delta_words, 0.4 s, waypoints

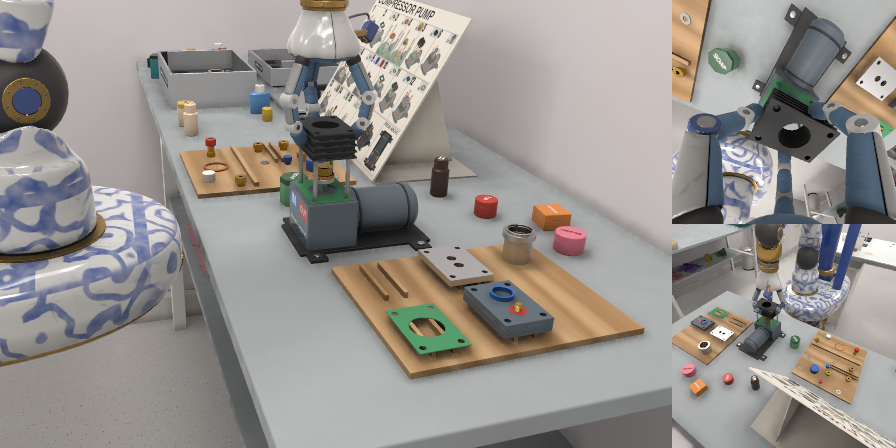R -10 253 891, 1 100 -3, 33 -3 -94, 61, tips 0 -35 146, 34 20 146, -35 21 146. Base. Camera 406, 1 40 92, 100 -3 0

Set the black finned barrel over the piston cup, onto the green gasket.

R down 40 tipaway 1 close 15t500508498i480493494m520493494 B500500500
